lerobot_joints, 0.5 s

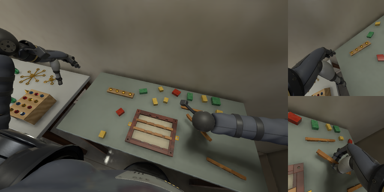R joints 75 41 -108 126 -144 100 -48, 427 -188 73, 0 1 -100, 76 -65 -1, 9, tips 15 33 124, 24 58 125, 6 57 125, -9 40 64, -19 35 59. L joints -4 59 41 123 68 -98 10, 400 461 289, 0 0 -100, -100 0 0, 96, tips 15 12 123, 21 -106 124, 4 -106 125, -13 -107 122, -28 -104 102. Torso joints 781. Base. Camera 122 21 634, 58 17 -80, 28 -96 0
{"right_j1.pos": 74.8, "right_j2.pos": 41.5, "right_j3.pos": -107.8, "right_j4.pos": 126.0, "right_j5.pos": -143.9, "right_j6.pos": 99.6, "right_j7.pos": -48.1, "right_grip.pos": 9, "right_thumb_x.pos": 15.3, "right_thumb_y.pos": 33.2, "right_thumb_z.pos": 124.2, "right_index_x.pos": 24.0, "right_index_y.pos": 57.5, "right_index_z.pos": 124.8, "right_middle_x.pos": 6.1, "right_middle_y.pos": 57.0, "right_middle_z.pos": 125.5, "right_ring_x.pos": -9.3, "right_ring_y.pos": 39.7, "right_ring_z.pos": 63.5, "right_little_x.pos": -19.4, "right_little_y.pos": 35.4, "right_little_z.pos": 59.1, "left_j1.pos": -4.3, "left_j2.pos": 58.7, "left_j3.pos": 40.8, "left_j4.pos": 122.9, "left_j5.pos": 68.0, "left_j6.pos": -98.4, "left_j7.pos": 10.4, "left_grip.pos": 100, "left_thumb_x.pos": 15.0, "left_thumb_y.pos": 12.0, "left_thumb_z.pos": 123.1, "left_index_x.pos": 21.1, "left_index_y.pos": -105.6, "left_index_z.pos": 124.2, "left_middle_x.pos": 4.0, "left_middle_y.pos": -106.2, "left_middle_z.pos": 125.3, "left_ring_x.pos": -12.6, "left_ring_y.pos": -106.9, "left_ring_z.pos": 121.5, "left_little_x.pos": -28.2, "left_little_y.pos": -104.4, "left_little_z.pos": 102.2, "t1.pos": 780.5, "forward.pos": 0.0, "left.pos": 0.0, "turn_left.pos": 0.0}

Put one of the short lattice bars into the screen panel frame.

{"right_j1.pos": 78.3, "right_j2.pos": 9.9, "right_j3.pos": -109.6, "right_j4.pos": 109.1, "right_j5.pos": -108.2, "right_j6.pos": 110.7, "right_j7.pos": 0.4, "right_grip.pos": 0, "right_thumb_x.pos": 16.3, "right_thumb_y.pos": 49.3, "right_thumb_z.pos": 119.2, "right_index_x.pos": 22.7, "right_index_y.pos": 50.7, "right_index_z.pos": 122.2, "right_middle_x.pos": 5.3, "right_middle_y.pos": 48.8, "right_middle_z.pos": 121.9, "right_ring_x.pos": -9.5, "right_ring_y.pos": 39.9, "right_ring_z.pos": 63.2, "right_little_x.pos": -19.2, "right_little_y.pos": 35.8, "right_little_z.pos": 58.5, "left_j1.pos": -4.1, "left_j2.pos": 58.8, "left_j3.pos": 40.8, "left_j4.pos": 123.0, "left_j5.pos": 68.1, "left_j6.pos": -98.6, "left_j7.pos": 10.6, "left_grip.pos": 100, "left_thumb_x.pos": 15.0, "left_thumb_y.pos": 12.0, "left_thumb_z.pos": 123.1, "left_index_x.pos": 21.1, "left_index_y.pos": -105.6, "left_index_z.pos": 124.2, "left_middle_x.pos": 4.0, "left_middle_y.pos": -106.2, "left_middle_z.pos": 125.3, "left_ring_x.pos": -12.6, "left_ring_y.pos": -106.9, "left_ring_z.pos": 121.5, "left_little_x.pos": -28.2, "left_little_y.pos": -104.4, "left_little_z.pos": 102.2, "t1.pos": 779.8, "forward.pos": -0.1, "left.pos": 0.0, "turn_left.pos": 0.0}
